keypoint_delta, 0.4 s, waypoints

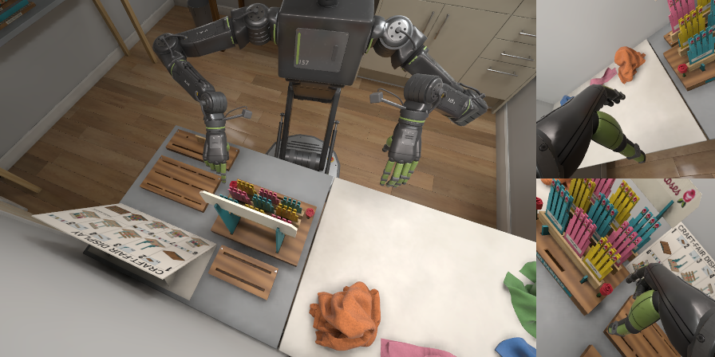R -174 738 430, -1 99 -11, -2 -11 -99, 57, tips 15 -3 124, 15 95 126, 6 44 74, -10 41 66, -22 39 59. L 324 641 375, 0 100 0, 21 0 98, 96, tips 15 12 123, 21 -106 124, 4 -106 125, -13 -107 122, -28 -104 102. Base. Camera 876, -3 88 47, 100 3 0

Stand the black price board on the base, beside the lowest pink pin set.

R475510583437497465499489478t500500500i500500500m500500500r500500500l501500500 L500500500500500500500500500 B500500500
